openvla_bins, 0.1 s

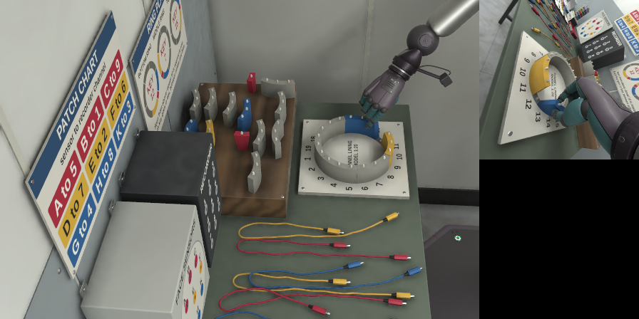R 338 -96 1578, -27 60 75, -56 54 -63, 3, tips 15 34 124, 16 60 125, 7 45 62, -10 43 56, -22 42 51. Base. Camera 1064, -7 -70 -71

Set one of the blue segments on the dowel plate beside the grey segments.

128 128 128 128 128 128 0 128 126 129 128 130 129 128 128 128 128 128 128 128 128 128 128 128 128
